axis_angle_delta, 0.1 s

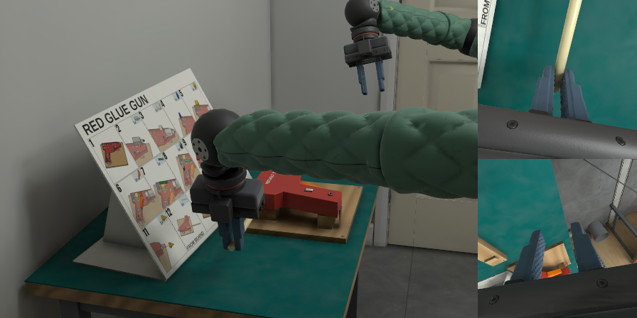R 509 -325 155, -15 53 -83, -96 13 26, 32. L 756 341 62, -3 -23 -97, -99 13 0, 9. Base. Camera 574 1326 594, 16 -92 -36, -99 -16 -3

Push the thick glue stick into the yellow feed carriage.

right position: 0.0 0.0 0.0
left position: -0.1 -0.7 0.1; gripper: 0.0
base: 0.0 0.0 0.0
